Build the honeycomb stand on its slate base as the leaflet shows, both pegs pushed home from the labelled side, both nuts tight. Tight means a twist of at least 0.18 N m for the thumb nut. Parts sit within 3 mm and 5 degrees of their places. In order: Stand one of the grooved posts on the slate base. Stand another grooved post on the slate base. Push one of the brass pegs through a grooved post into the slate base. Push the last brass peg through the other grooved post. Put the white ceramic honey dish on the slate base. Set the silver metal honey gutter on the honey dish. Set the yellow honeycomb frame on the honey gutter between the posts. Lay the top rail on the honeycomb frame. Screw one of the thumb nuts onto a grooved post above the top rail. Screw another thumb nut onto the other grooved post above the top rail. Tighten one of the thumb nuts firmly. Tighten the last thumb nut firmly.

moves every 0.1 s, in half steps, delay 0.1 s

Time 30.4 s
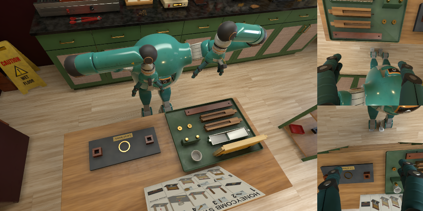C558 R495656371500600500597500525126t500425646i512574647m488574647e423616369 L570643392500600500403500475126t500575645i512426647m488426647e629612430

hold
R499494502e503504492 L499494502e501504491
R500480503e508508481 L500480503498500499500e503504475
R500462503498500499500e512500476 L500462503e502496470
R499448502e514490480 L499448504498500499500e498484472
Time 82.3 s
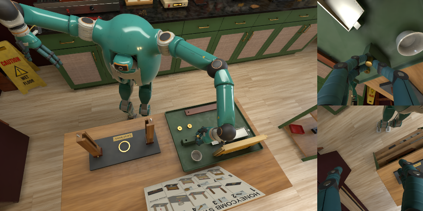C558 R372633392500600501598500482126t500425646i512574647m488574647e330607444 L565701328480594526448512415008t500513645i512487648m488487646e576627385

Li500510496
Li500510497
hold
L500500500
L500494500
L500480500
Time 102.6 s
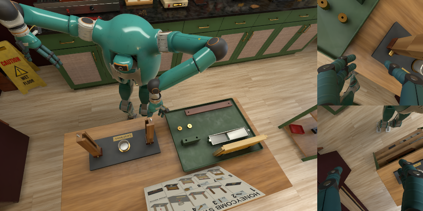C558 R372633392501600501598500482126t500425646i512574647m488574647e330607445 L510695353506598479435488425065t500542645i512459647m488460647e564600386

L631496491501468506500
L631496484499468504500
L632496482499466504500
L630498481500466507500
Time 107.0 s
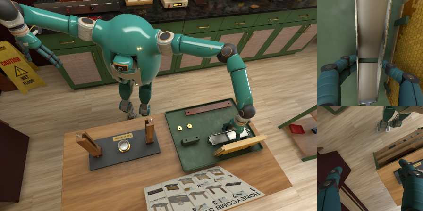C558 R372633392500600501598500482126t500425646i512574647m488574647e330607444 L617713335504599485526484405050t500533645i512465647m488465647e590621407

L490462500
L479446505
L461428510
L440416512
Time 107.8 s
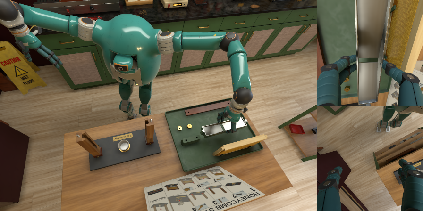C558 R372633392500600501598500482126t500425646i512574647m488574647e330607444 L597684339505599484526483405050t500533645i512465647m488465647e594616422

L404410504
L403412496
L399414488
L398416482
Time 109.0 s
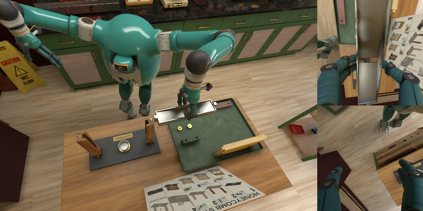C558 R372633391500600501598500482126t500425646i512574647m488574647e330607444 L532635330505599485526484405050t500533645i512465647m488465647e576599398

L375486473e416468446
L375492473500500500500e407472447
L375502473
L372504474
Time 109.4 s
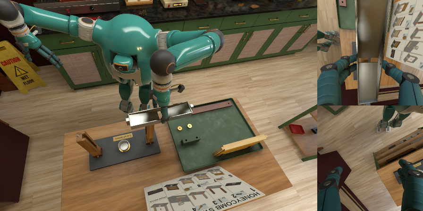C558 R372633392500600501598500482126t500425646i512574647m488574647e330607444 L505633325505599486527485405050t500533645i512465647m488465647e557592386

L374508475
L375510476
L384510477
L398508482500502500500
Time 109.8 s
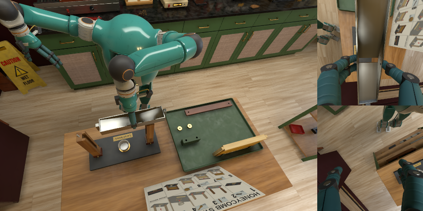C558 R372633392500600501598500482126t500425646i512574647m488574647e331607444 L478635319505599486526485405050t500533645i512465647m488465647e535591377

L424504486
L452502491
L479500495
hold
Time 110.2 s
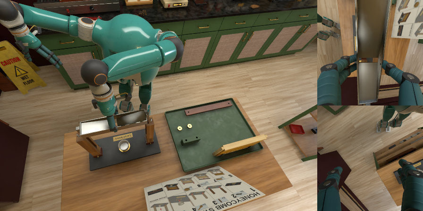C558 R372633392500600501598500482126t500425646i512574647m488574647e331607444 L464636317505599486526485405050t500533645i512465647m488465647e517593373

hold
hold
L500506500499500504500
L497512500500498507500
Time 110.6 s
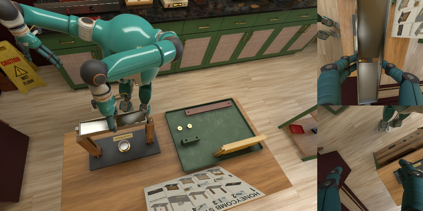C558 R372633392500600501598500482126t500425646i512574647m488574647e331607445 L463636317504599486526485405050t500533645i512465647m488465647e516593373

L500520500499498509500
L500524500499500509500
L500524500498500506500
L497522500499500504500
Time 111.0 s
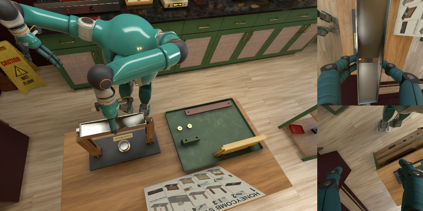C558 R372633392500600501598500482126t500425646i512574647m488574647e330607445 L463641317498599485527486405050t500533645i512465647m488465647e521595372

L500518500
L502514501
L506508502
L509504504e512496504
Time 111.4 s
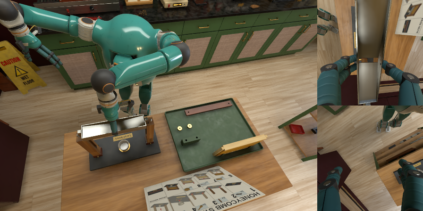C558 R372633391500600501598500482126t500425646i512574647m488574647e330607445 L463645317497599485528486405050t500533645i512465647m488465647e524597372

L510502502e509494504
L508504503501500496500
L502510501503500492500
L497514500504500491500
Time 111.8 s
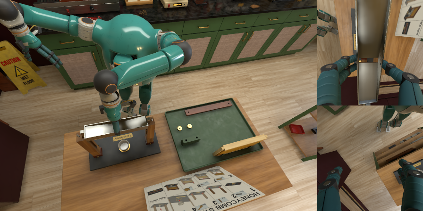C558 R372633392500600500598500482126t500425646i512574647m488574647e331606445 L465647317499599485527486405050t500533645i512465647m488465647e525596372

L494518498503500492500
L493520500
L496518499
L496512499
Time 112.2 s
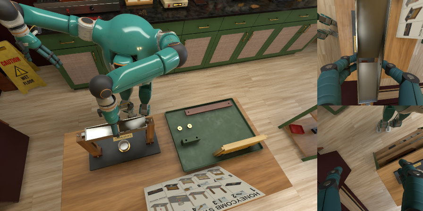C558 R372633391500600501598500482126t500425646i512574647m488574647e330607445 L464651317503599487527487405050t500533645i512465647m488465647e521598371

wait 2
L500498500
hold
L500500500
L500510500
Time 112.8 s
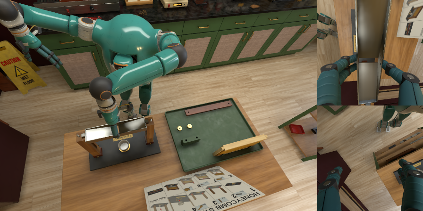C558 R372633392500600501598500482126t500425646i512574647m488574647e331607445 L463652317503599487527486405050t500533645i512465647m488465647e521599370

L502524501
L502544501
L500558500
L500568500
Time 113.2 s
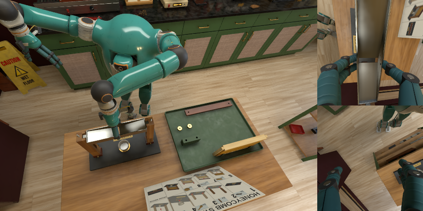C558 R372633392500600501598500482126t500425646i512574647m488574647e331607445 L464658317503599487527486405050t500533645i512465647m488465647e522601369

L500568500
L499568502
L499566502
L499562502
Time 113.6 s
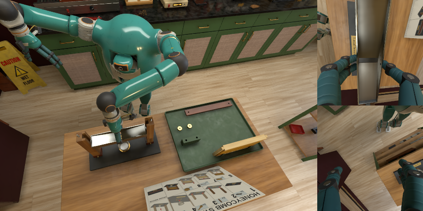C558 R372633392500600501598500482126t500425646i512574647m488574647e330607445 L464673317503599487527486405050t500533645i512465647m488465647e523607367

L500554500
L502540501
L499528502
L500518500
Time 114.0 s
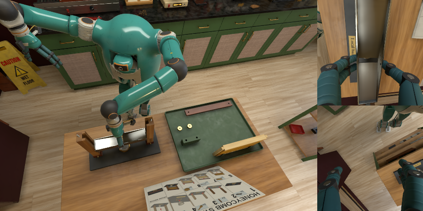C558 R372633391500600501598500482126t500425646i512574647m488574647e330607445 L463685317503599487527487405050t500533645i512465647m488465647e524612365

L500512500
hold
hold
L500502500t500483496i500515497m500515497
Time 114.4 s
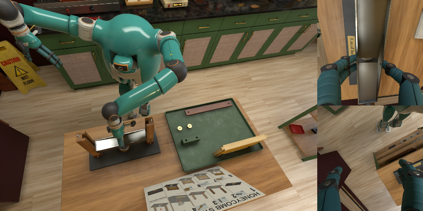C558 R372633392500600501598500482126t500425646i512574647m488574647e330606445 L463687317503599487527486405050t500533645i512465647m488465647e524614365

Lt500499500i500500501m500500501
Lt500501500i500499500m500499500
Lt500502500i500497500m500497500
Lt500503500i500497500m500497500
Lt500507500i500494500m500494500
Lt500507500i500496500m500496500
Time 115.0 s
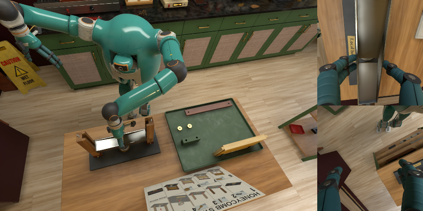C558 R372633391500600501598500482126t500425646i512574647m488574647e331607445 L463688317503599487527487405058t500537645i512462647m488462647e524614365

Lt500504500i500498499m500498499
hold
hold
L500496500
L500488500
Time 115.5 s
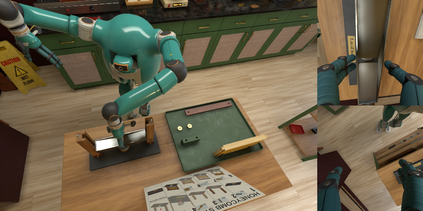C558 R372633392500600501598500482126t500425646i512574647m488574647e331607445 L463688317503599487527487405066t500542645i512459646m488459646e524614365

L500478503e499480504
L501468506e501474508
L506464519e515474510
L513462541
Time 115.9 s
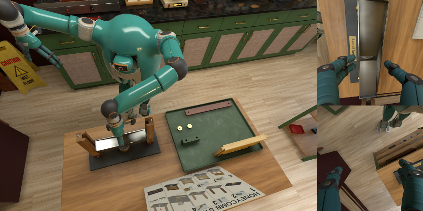C558 R372633392500600501598500482126t500425646i512574647m488574647e330607444 L464683318503599487527486405066t500542645i512459646m488459646e524611365

L523476568
L530486589503500500500
L543494599504500501500
L556496598506500502500
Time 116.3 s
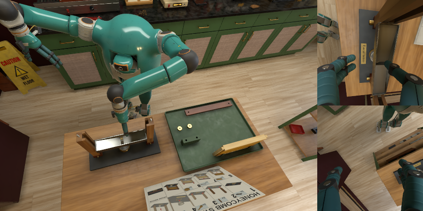C558 R372633392501600501598500482126t500425646i512574647m488574647e330607445 L469678334503599487527487404066t500542645i512459646m488459646e533604369

L574494586
L591494569504500501500
L605494552504500501500
L616492537506500499500e605504566
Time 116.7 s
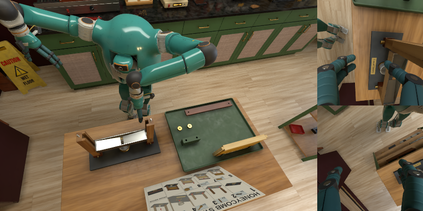C558 R372633392501600501598500482126t500425646i512574647m488574647e330607445 L486676350502599489527489404066t500542645i512459646m488459646e552601378

L620494523506500499500e600512573
L622496510504500501500e593518577
L624498494504500501500
L623498481504500501500
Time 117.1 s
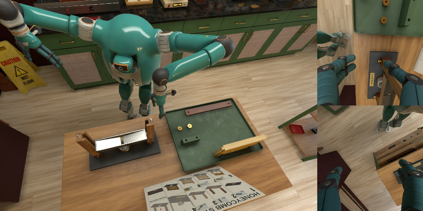C558 R372633392501600501598500482126t500425646i512574647m488574647e330606445 L512675354501600492527492404066t500542645i512459646m488459646e574603393

L623498474504498501500
L623500474
L623500474504500498500
L623500471
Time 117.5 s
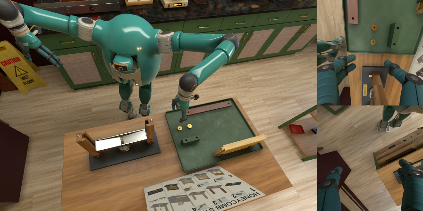C558 R372633392500600500598500482126t500425646i512574647m488574647e330607445 L539675349500600495527495404066t500542645i512459646m488459646e587609407

L623502471503500500500
L623500471503500500500
L622500473503500500500
L622500473503500500500
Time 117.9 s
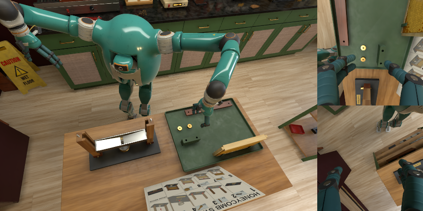C558 R372633392500600500598500482126t500425646i512574647m488574647e330607444 L565675343500600497527498404066t500542645i512459646m488459646e591612414

L623500474503500500500
L624500472503500500500e490498479
L623504474503500500500e486498468
L620506474e482500453
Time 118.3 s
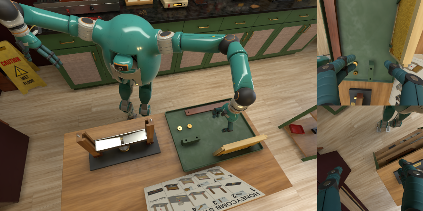C558 R372633392500600500598500482126t500425646i512574647m488574647e330607445 L592675337499600500527501404066t500542645i512459646m488459646e591613413

L615510478503500500500e477512445
L603508482e472520439
L582512487
L558506490501500498500
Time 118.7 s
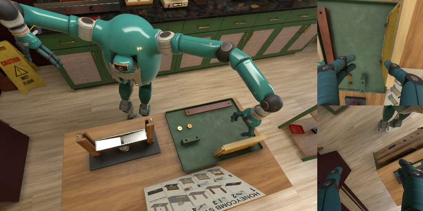C558 R372633392500600500598500482126t500425646i512574647m488574647e330607445 L615677333498600502528503404066t500542645i512459646m488459646e586616401

L535506492
L515502493
L504500498
hold
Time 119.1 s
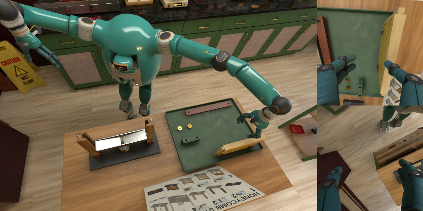C558 R372633391500600501598500482126t500425646i512574647m488574647e330607445 L622678332498600503527503404066t500542645i512459646m488459646e581621392

hold
B504501500
B515502501
B529504501
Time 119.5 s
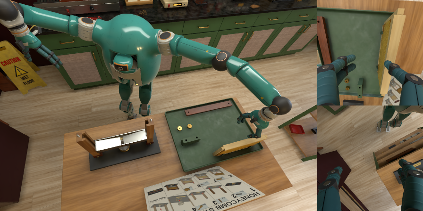C558 R372633391500600500598500482126t500425646i512574647m488574647e331607444 L622678332499600503528503404066t500542645i512459646m488459646e581621392

B537506501
B535505501
B523503501
hold
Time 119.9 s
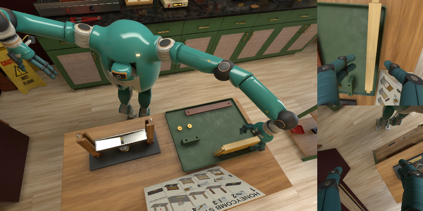C558 R372634374500600501598500483126t500425646i512574647m488574647e330607430 L622679316499600504528504404066t500542645i512459646m488459646e580621379

hold
hold
hold
hold
